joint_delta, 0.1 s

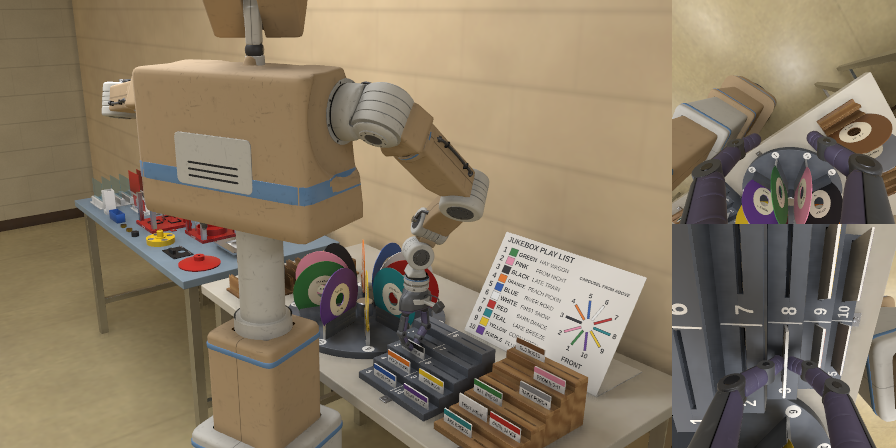R joints 50 19 -98 66 -55 -24 -29, 317 -204 86, -3 1 -100, -94 35 3, 0, tips 0 -7 146, 0 9 146. L joints 65 73 -79 117 -83 -9 -12, 267 417 310, -5 -3 -100, 82 58 -6, 52, tips 0 34 146, 0 -34 146. Torso joints 736. Base. Camera -1020 -877 880, 79 53 -31, 55 -83 -1

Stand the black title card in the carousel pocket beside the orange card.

R500500500500500500500505t500496500i500504500 L500500500500500500500501t500500500i500501500 B500500500
